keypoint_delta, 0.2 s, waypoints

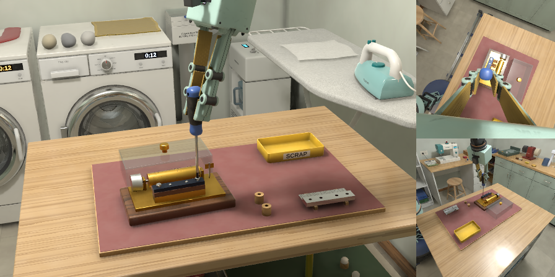R -33 413 1074, -25 95 -20, -51 5 86, 30. Camera 652, -1 41 91, 100 3 0

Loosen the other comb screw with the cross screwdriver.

R485502512514501511531498449
